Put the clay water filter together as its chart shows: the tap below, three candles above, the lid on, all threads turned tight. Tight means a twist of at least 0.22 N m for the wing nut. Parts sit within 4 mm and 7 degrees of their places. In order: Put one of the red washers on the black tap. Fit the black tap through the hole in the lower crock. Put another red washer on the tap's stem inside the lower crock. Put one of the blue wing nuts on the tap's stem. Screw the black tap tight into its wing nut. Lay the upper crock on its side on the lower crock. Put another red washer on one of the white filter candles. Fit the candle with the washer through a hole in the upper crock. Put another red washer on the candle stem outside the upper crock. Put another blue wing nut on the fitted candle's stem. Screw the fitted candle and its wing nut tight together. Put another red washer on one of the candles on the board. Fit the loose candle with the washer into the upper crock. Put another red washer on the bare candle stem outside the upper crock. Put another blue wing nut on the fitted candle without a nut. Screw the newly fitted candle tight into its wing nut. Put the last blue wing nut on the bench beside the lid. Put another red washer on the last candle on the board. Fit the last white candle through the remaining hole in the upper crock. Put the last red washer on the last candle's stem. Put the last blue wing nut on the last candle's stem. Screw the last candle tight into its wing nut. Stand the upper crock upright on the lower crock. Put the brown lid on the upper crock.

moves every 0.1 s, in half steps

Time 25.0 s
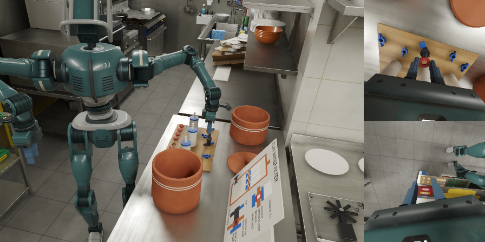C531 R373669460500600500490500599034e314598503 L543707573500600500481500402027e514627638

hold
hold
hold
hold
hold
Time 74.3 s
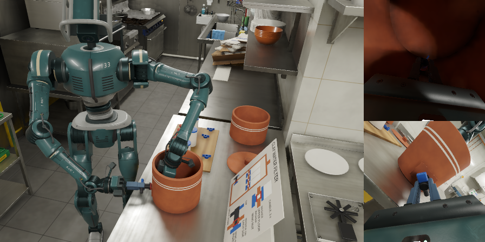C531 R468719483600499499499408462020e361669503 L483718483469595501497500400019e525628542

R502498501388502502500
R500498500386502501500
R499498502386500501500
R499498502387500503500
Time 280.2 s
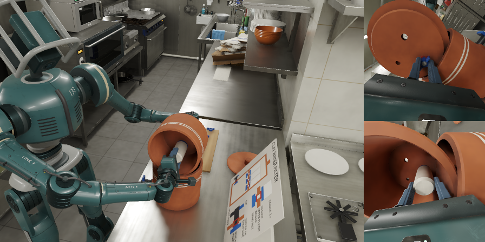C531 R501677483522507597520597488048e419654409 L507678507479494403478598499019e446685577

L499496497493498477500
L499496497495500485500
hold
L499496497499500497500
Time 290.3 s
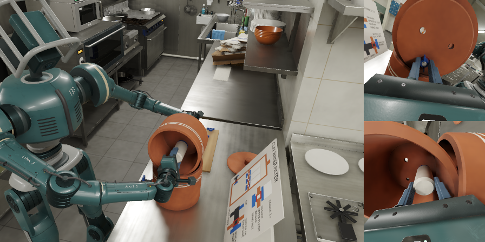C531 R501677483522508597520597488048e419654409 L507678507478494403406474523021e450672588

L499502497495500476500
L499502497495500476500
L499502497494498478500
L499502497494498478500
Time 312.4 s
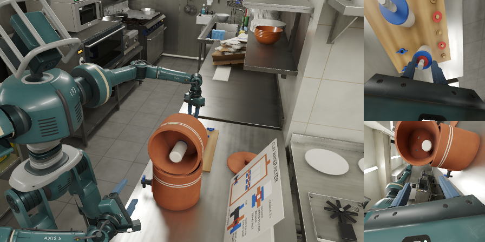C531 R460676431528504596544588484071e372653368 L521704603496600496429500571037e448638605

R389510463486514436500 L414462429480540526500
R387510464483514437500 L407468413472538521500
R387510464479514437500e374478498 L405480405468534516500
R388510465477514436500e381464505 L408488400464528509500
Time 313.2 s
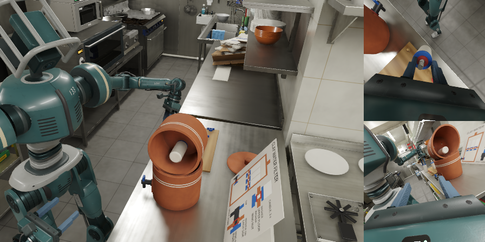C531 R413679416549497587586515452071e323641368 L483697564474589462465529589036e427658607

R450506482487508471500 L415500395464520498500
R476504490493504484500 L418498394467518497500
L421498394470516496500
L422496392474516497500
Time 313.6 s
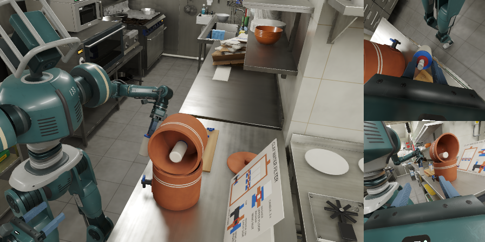C531 R407680413552495585585499448071e319637369 L466697542470579446478549584036e416667604

L426496389476516498500e482524487
L434496387478516499500
L441496382478516501500
L451496378481516501500
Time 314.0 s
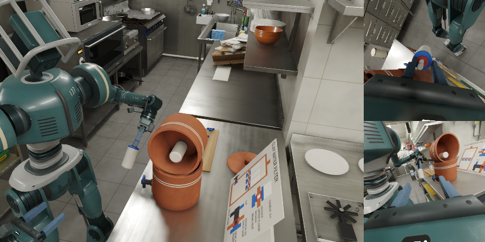C531 R407680413552495585585500448071e319637369 L452696518464570438489562577036e417672601

L459496376481514501500
L463496377482512503500
L464494375482512503500e562558430
L464488375480510502500e546568413
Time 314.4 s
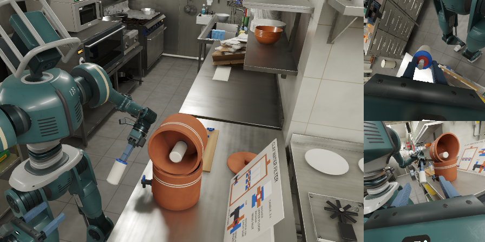C531 R407680413552495585585500448071e319637369 L444695495457563435495570571036e431681591

L460482375476508505500e530570404
L453476378472508504500e511566402
L445470380467508501500e494560404
L441462382459506499500e475552409
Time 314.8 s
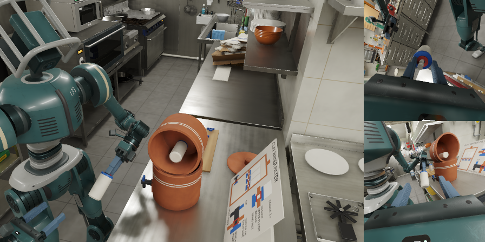C531 R407680413552495585586500448071e319637369 L435691469451549428498582558036e434695570

L439458386452506500500e461546412
L448458391446504496500e451538421
L457460399445502495500e450530427
L471468418451502497500
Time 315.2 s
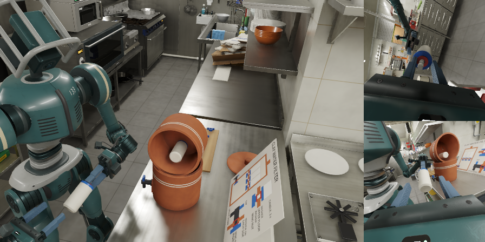C531 R407680413552495585585500448071e319637369 L423682443449520416502598522036e425703553

L483478442463500497500
L493488468480498498500
L499496490493500500500
L501498498497500501500
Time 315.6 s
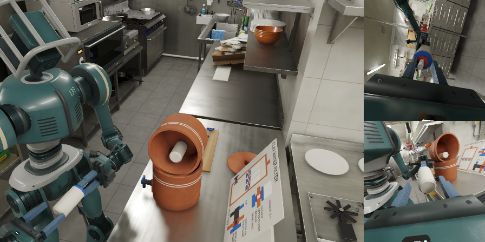C531 R407680413552495585586500448071e319637369 L420679435449506414503600505036e422704547

hold
hold
hold
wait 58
R501514494507494495500
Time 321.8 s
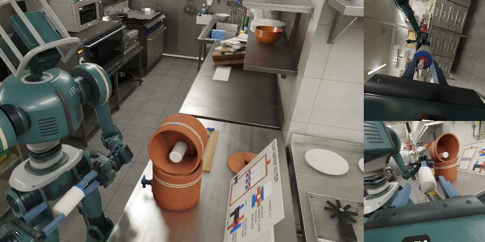C531 R407680413552495585586500448071e319637369 L421679435449506414503600505036e422704547

R504524489514490492500
R512520503511492493500
R518506524505494496500
R519498534
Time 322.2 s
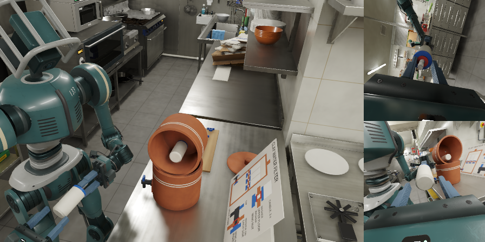C531 R409684413547487587588499453071e324645368 L421679435449506414503600505036e422704547

R517494531
R510496518
hold
hold
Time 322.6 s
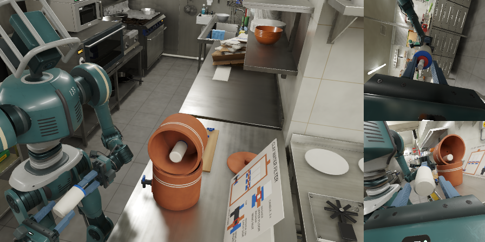C531 R411683419546486588589499454071e325647368 L421679435449506414503600505036e422704547

R500500500502500501460
R500500500502500501460
R500502500500500500460
R498500499500500500460
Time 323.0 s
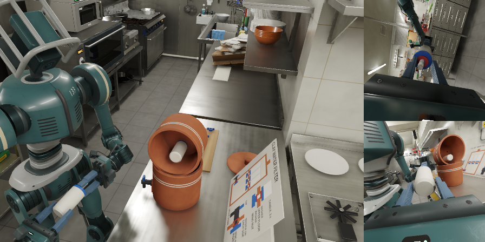C531 R411683419546486588589500454051e325647368 L421679435449506414503600505036e422704547

R500500500500500500460
R500500500500500500490
R500500500500500500490 L499500502500500500533
R500500500500500500490
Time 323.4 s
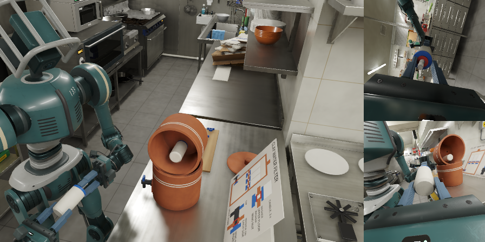C531 R411683419546486588589500454048e325647368 L420679435450506414503600505037e422704547

hold
L500500500
hold
hold
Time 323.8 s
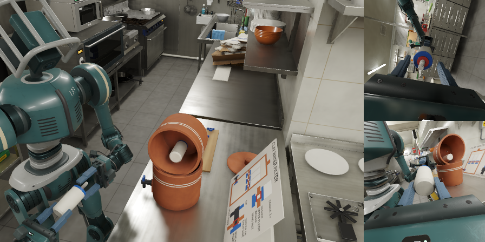C531 R411683419546486588589500454048e325647368 L420679435449506414503600505069e422704547

hold
hold
L515498522
L528496547
L538496566
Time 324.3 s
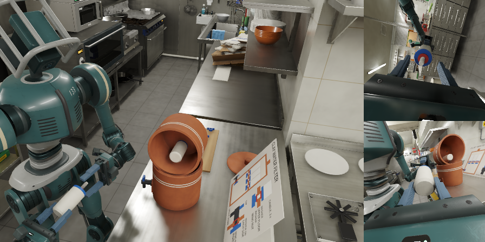C531 R411683418546486588589500454048e325647368 L422679438450506414503600505069e423704551

L544500575503500499472e509484561
L547516586521498500500
L546538596539496500500
L547552606549494496500
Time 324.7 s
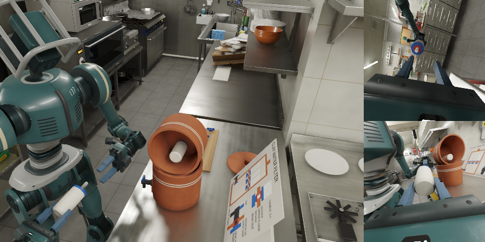C531 R411683418546486588589500454048e325647368 L432681455451515414504599515052e427698568

L549560614550492494500e521440598
L549560619548492493500e511434592
L550556620545492494500e507428587
L552550621544494491500e505422579
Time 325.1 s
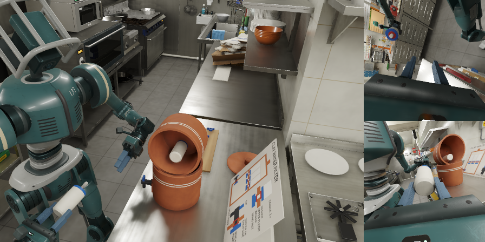C531 R411683419546486588589500454048e325647368 L443695482457549424505585552041e430684588

L554546622543494490500e500424567
L557544624541494489500e496428558
L560542623541494489500e493438547
L563536622540496487500e493446535
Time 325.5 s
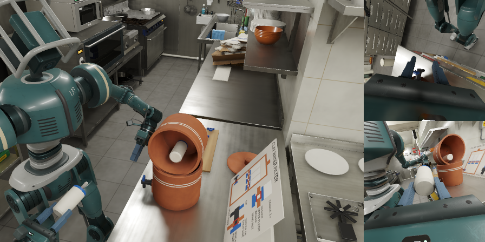C531 R411683419546486588589500454048e325647368 L455704508465573441508565575041e429669601

L569532624540496484500
L572528623539496481500
L575526621539496481500
L581520619540498479500
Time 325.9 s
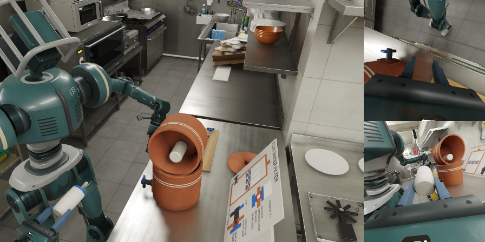C531 R411683419546486588589500454048e325647368 L470710534477590463512540591041e428660606

L587516616541500478500
L590514608540502475500
L586512594537502476500
L571510572530502480500
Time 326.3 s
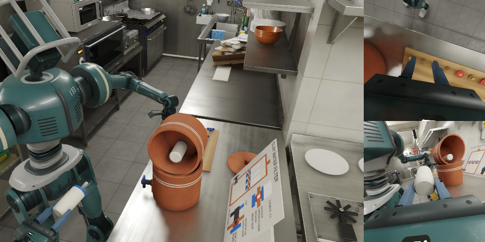C531 R411683419546486588589500454048e325647368 L488713556493599490517511598041e433653607

L552508549521502484500
L529506526512502491500
hold
L502500501
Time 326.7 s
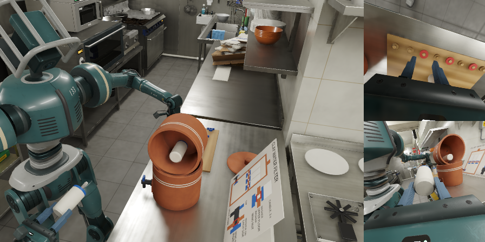C531 R411683419546486588589500454048e325647368 L495714563499600500519500598041e436651607

hold
hold
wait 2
L500518500
L498534499
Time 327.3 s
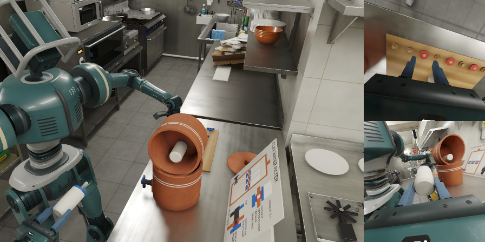C531 R411683419546486588589500454048e325647368 L495717563499600500519500598041e436651607

L500546500
L501550498
L501542498
L500530500
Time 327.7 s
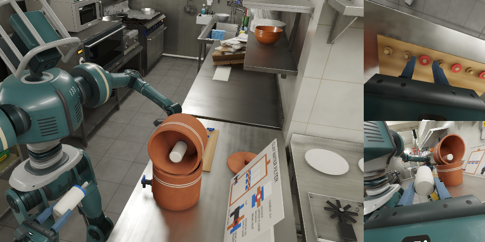C531 R411683419546486588589500454048e325647368 L495726562499600500519500598041e438651606

L499516502
hold
hold
hold
L500500500500500500460
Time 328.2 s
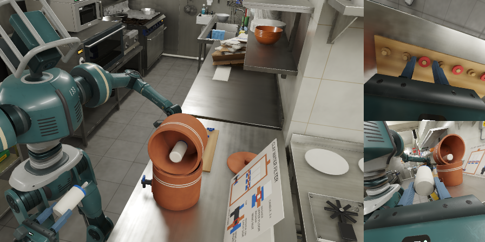C531 R411683419546486588589500454048e325647368 L495727562499600500519500598041e438651606

L500500500500500500460
L500500500500500500463
hold
hold
hold
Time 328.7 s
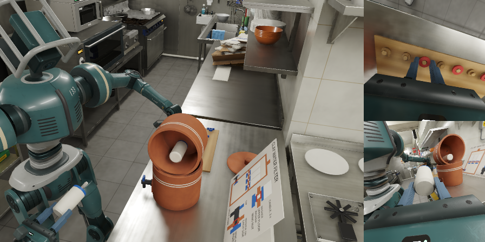C531 R411683419546486588589500454048e325647368 L495727562499600500519501598028e438651606

R523492504495500493500 L501480498
R549482508488500484500 L499462495499494502500
R577474510482498476500 L494456487495476509500
R597466513476498470500 L485462478490456517500
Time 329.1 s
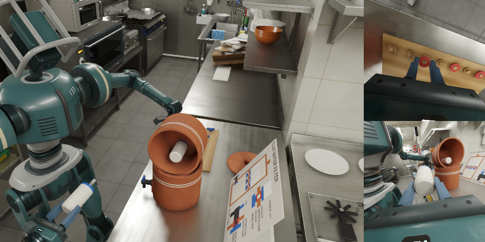C531 R421680420544489589588487455048e331651368 L495721561497600498511502599028e438651606

R611462516474498466500 L482462467488436525500
R615462517473498463500e595530495 L480460458488420532500
R616460515474496462500e608524498 L479458453489414538500
R616462515474496462500e613518506 L482458452492414542500
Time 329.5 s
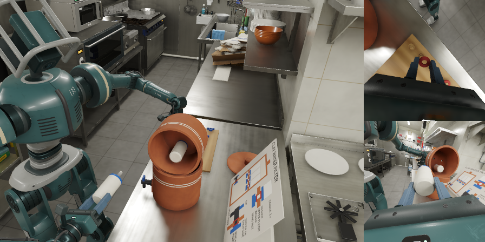C531 R445672423539496592582455464048e351657367 L490712553480596482457507590028e440652605

R618460516475494460500e617510513 L486456452496416546500
R618460516477494461500e624500522 L491454453500416548500
R618462516477492461500e623492530 L492454454503418550500
R616462515477492461500e625484540 L495454453505420554500
